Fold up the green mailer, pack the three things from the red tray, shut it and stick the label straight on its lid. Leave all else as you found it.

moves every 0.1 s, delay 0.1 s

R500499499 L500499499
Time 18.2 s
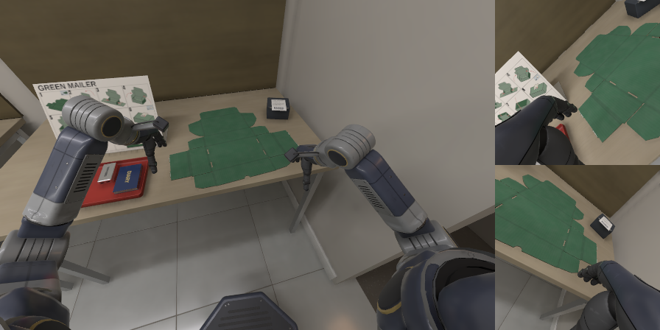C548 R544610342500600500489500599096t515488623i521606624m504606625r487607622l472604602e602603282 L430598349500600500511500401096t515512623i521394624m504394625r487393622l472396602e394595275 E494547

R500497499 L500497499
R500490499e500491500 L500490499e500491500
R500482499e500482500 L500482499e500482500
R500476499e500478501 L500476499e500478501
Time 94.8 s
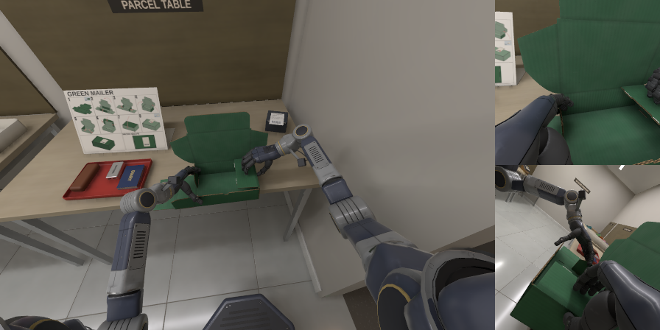C548 R506636364462592494409461485048t515516624i521579625m504579625r488582622l472584609e569608302 L455640351560577522523510403096t515525616i521382617m503380618r485379613l471385594e433634242 E494547

Rt499494500i500503500m500503500
R500501499t500501500i500500499m499503500 Lt499499500r522507500
Rt500505500i500497500m499500500r500497500l500498500 Lm484507500
R500501499501502497500t501511499i500495500m500497500 Lr522508500
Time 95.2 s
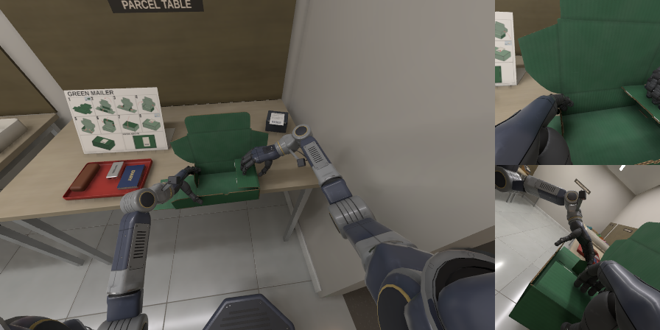C548 R506636363462592494409461484054t515512625i521581625m504581625r488582622l473583609e569608302 L455640351560577522523510403096t515525616i521382617m503381618r485379613l471385594e434634242 E494547

R500502498503502495500t502523496i500489499m500492499r500496500l500496500 L502501499
R500503498504502494500t503534491i499482497m500487498e505501497 Lr522508501
R500503499504503494500t504540485i499477495m500485497r500494500l500494500 L502501499r522508501
R498503498503502495500t502531489i500484496m500492498 Lm485506500
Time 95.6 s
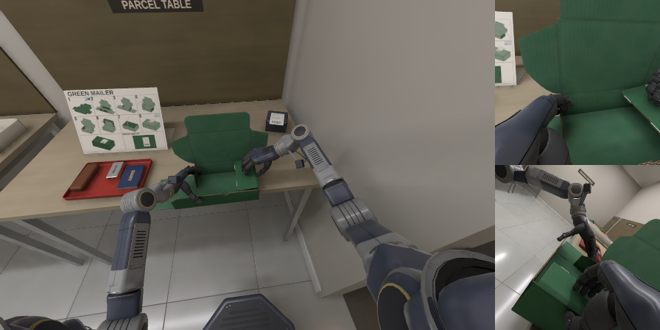C548 R507637363469595500406470486022t517532622i520569624m504569623r488577622l473578609e571609300 L454640351560577522523510403096t515525616i521382617m503381618r485380614l471385594e433634242 E494547

R496504498504502494500t501517494i500491498m500496500r500497500 L503502499t500499500r522508501
R495505499507502492500t499500500i500501500m500501500r500502500l500502500
R495507499510502491500t499495502i500502501m500502501r500502500l500502500 Lr522509501
R496511500513503490500t499496501i500503501r500501500l500501500
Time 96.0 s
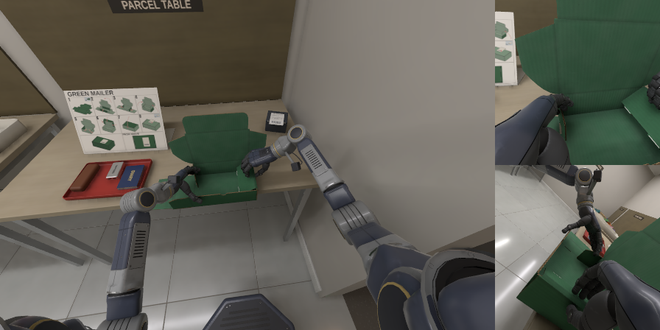C548 R506639364480597510403482486022t517532622i521569624m504568623r488575622l473577609e572611299 L454640351560577522523510403096t515524616i521382617m503381618r485380614l471385594e433634242 E494547

R497515501515502490500t499499500i500500501m500500501r500498500l500498500 Lr522509502
R500517501516498491500i500499500m500499500r500497500l500497500
R502519500515495493500t498496501i500502500m500503501r500496500l500497500 Lr522510502
R503518499512494496500t498494502i500499500m500502501l500498500 Lt500501500m486506499
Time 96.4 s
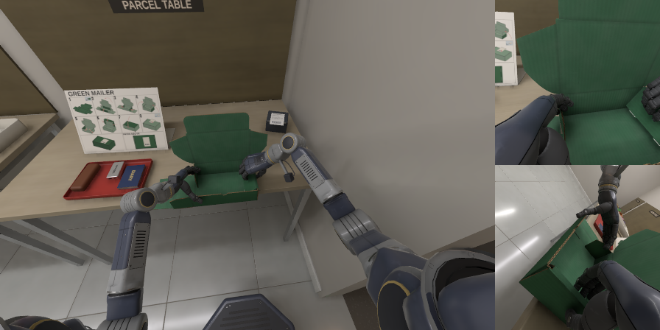C548 R506646365492594532402498481028t516528623i521572625m504569624r488572622l473574609e573615294 L455640351560577522523510403096t515524616i521382617m503382618r485380614l471385594e433634242 E494547

R504516499510493498500t499494502i500501501m500498501r500496500l500496500
R504510499506495501500t501514497i500494499m500497499r500496500l500496500
R504504500503498504500t503532489i500484496m500493498
R504502500501500505500t505542481i500477493m500491497
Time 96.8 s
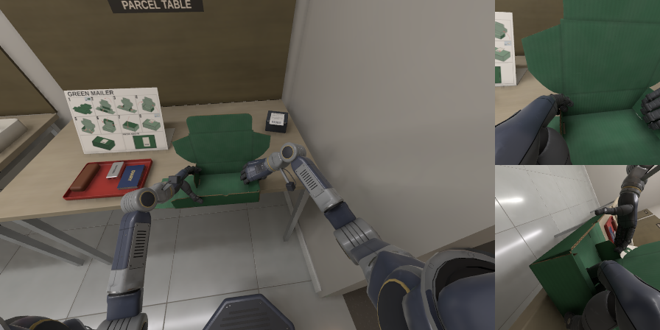C548 R508650365488591540403499474023t516530623i521568624m504567624r488568622l473570609e573619289 L455640351560577522522510403096t516525616i521382617m503384618r486381615l471385594e433634242 E494547

R502501499500500505500t504535483 Lt499500500m486502499
R500500499500500506500t502525488i499485495m501492498r500495500l500495500 Lm486502500
R500499499501500506500i499482493m501493498r500494500l500494500
R500499499501500505500t501524488i499481493m500492498r500495500l500494500 Lm486502499
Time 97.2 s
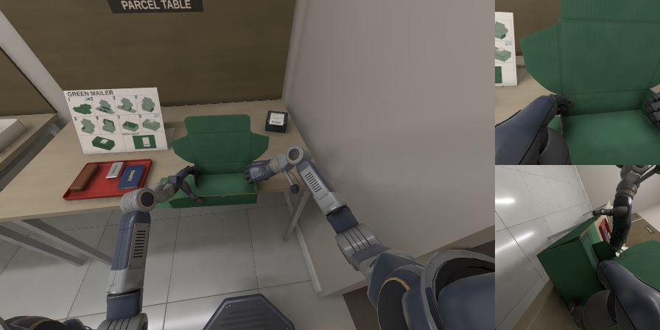C548 R509651366481589541404491474003t517543620i520562623m505560623r488564622l473566609e574620286 L454640351560577522523510403096t515525616i521382617m503383618r485381614l471385594e433634242 E494547

R500499500500500505500t502525487i499480492m500491497r500496500l500496500 Lm486502499r521510501
R500499500500500505500t502526486i499479492l500497500 Lt499499501
R501499499500500506500t502524488i501481493m501491496r500497500l500497500e503501498 Lm486501499
R501499499500500506500t501518493i502485495m500493497 Lr521510501
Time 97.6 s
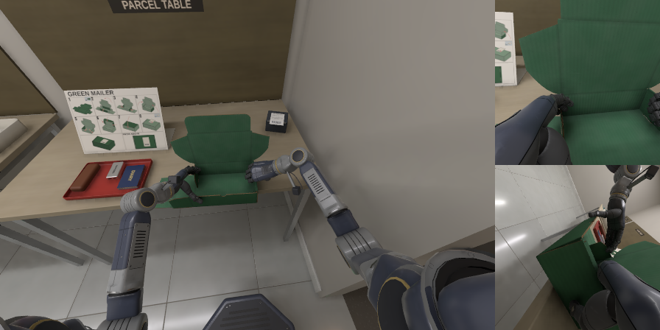C548 R509651366475588541404485475003t516542621i519560624m504559623r488560622l473561609e574621285 L455640351560577522523510403096t515525616i521382617m504383618r485381614l471385594e433634242 E494547

R501499499500500507500t501521491i501485495m500493497
R501500499499499508500t502526487i499483493m500492496 Lm486500499
R502500499498499509500t503531483i500482492m501491495l500498499 Lt499499500
R501500499498498510500i500483493
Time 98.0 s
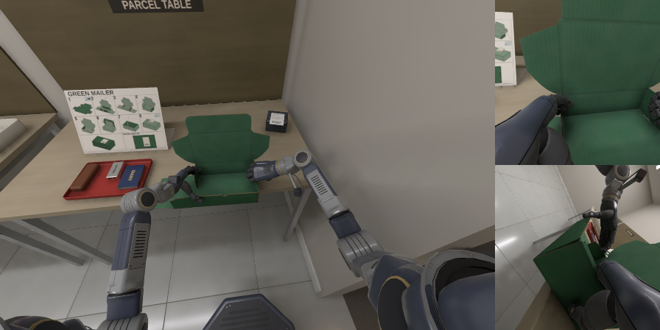C548 R510651366469586540405477477004t516539622i521558623m504558623r488559622l473561609e574622284 L455640351560577522523510403096t515524616i521382617m504383619r486382614l471385594e433634242 E494547

R501500499498497511500i499484493r500496498 Lm486499498
R500500498499497509500i498486494m500493496 Lm486498498
R500500498499497507500
Lm486497498
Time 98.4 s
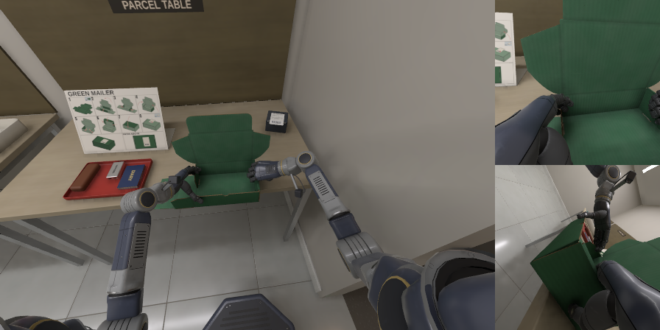C548 R510650366465585539407472478004t515538622i521557623m504557623r487558622l472561609e574623283 L455640351560577522523510403096t516524616i521382617m504384619r486382614l471385594e433634242 E494547

Lm486497497
R500501498 Lm486496497r521508501
R500504498 Lt498500499
R500508498
R500511498i500488495m501493496l502497499 Lm485496497
R500515498 Lt499501500
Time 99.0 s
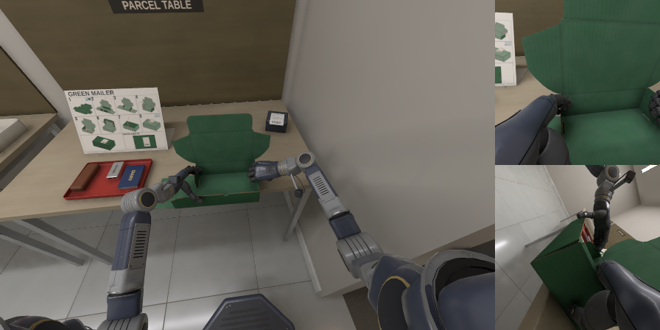C548 R510651367465585540407471479004t514538622i521557623m504557623r487558621l472561609e574623284 L455640351560577522523510403096t515524615i521382617m505382618r487380614l471385594e433634243 E494547

R500518498t506535480i499486494m500494498r501496498l500498500 Lt500501500r520510501
R500521497
R499522497 Lt498500500
Lt498499501
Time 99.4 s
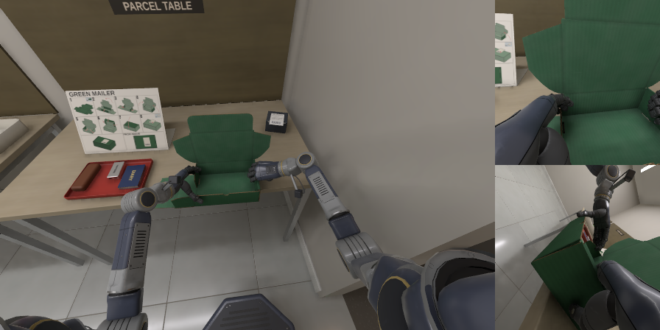C548 R510651368465585540407471479004t514538622i520557623m504558623r488559621l471562610e573623285 L455640352560577522522511403096t516525615i521382617m505382618r487380614l471385594e433634244 E494547

Rt507534481l501496499 Lm484497498r520511501
hold
Lr520511502
R500524498 Lm484497497
R500526498 Lr520512502
hold
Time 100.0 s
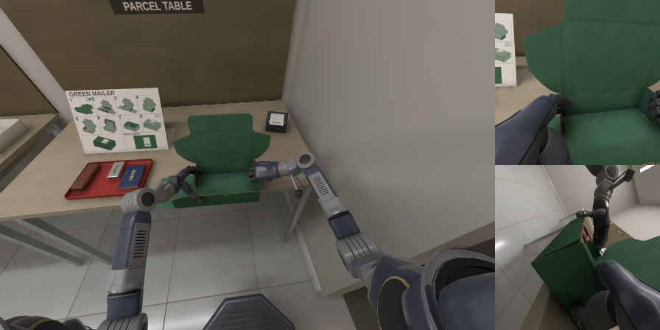C547 R510651368464585540407470479004t513538621i520557623m504557623r488558621l471562609e573623285 L455640352560577522522511403096t515525616i521382617m505381618r487380614l471385594e433634244 E494547

hold
R499527498
R499528498
Lm483497497r520513503
Lt500499500
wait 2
Rt506528487i500489496m501496498
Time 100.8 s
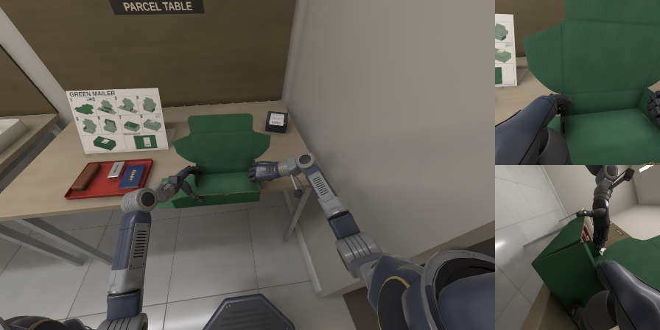C547 R510651368464585540407470480004t513538621i520557623m504558623r488559621l471562609e573623286 L455640352560577522522511403096t515524616i521382617m504382618r487380614l471385594e433634244 E494547

Rt505523491i501492498m501497499r500497499l502497499 Lr519514502
Rt505520492i501494498m500498499
Rt504518494i500495499m500499500r500498499
R500528498t504516495i500496499l501498500
Rt504515496i500497500l501499500 Lr519514503
Rt505515496m500500499
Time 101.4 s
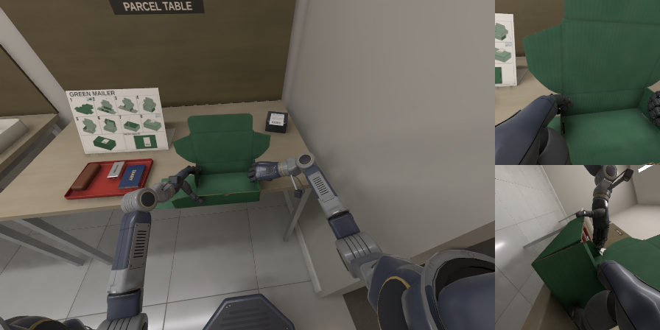C547 R510652368464585538407469480007t511536622i520557623m504557624r487558621l472562609e573623285 L455640352560577522522511403096t515524616i521382617m504382618r487381614l471385594e434634244 E494547

R501525499m500501500r500499500l500499500 Lt498500500m482496497
Rt505515496i500497499
hold
Ri500498499l501498500
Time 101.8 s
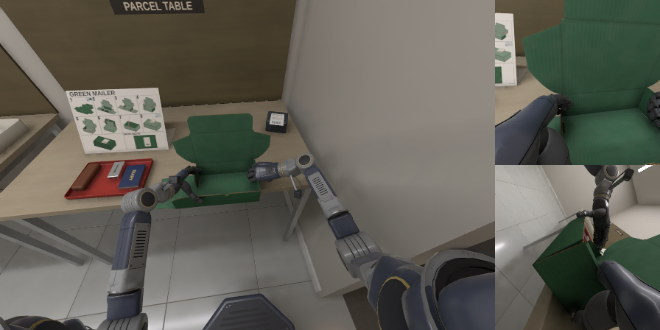C547 R509652368463585538407469480009t511534623i521558623m504558623r487558621l472561610e573623285 L455640352560577522522510403096t515524616i521382617m504382618r486381614l471385594e434634244 E494547

Lm482496496
Rt506519494i500496499m500499500r501499500
Rt507526489i500492497m500497498r501498499
R502525499t507528489i500491497r500497499 Lt499500500m482495496r520514503
Rm500498499
R502526499t507527489
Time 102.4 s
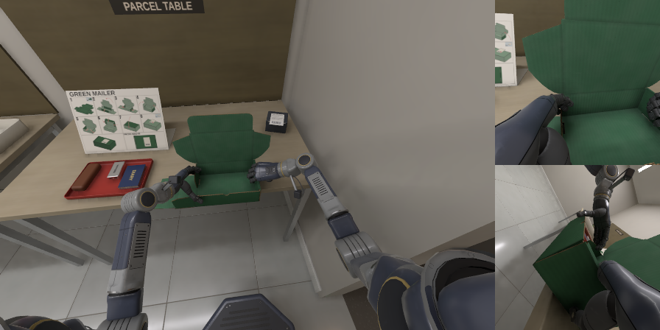C547 R509653368464585538407470480006t511535623i521555622m504556623r487557621l472561610e573623285 L455640352560577522522511403096t515524616i521382617m504382618r486381614l471385594e434634244 E494547

hold
R501527499
Lt500500501
hold
Lm481495495
R501528499 Lt499500500m481494495r519515503
Lt498500500
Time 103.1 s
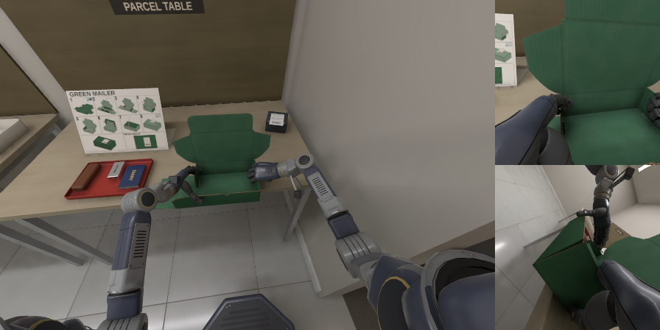C547 R509653368464585538407469480006t511535623i521555622m504556623r487557621l472561610e573623286 L455640352560577522522511403096t515525616i521382617m504382618r486381614l471385594e434634244 E494547

hold
R501526499t508531486i499492497m500497499r501497499 Lt498499500
R502520498502496504500t509537481i499488495m500495498
R503513497t509538480r501496499
R503506496502497504500 Lt500499499
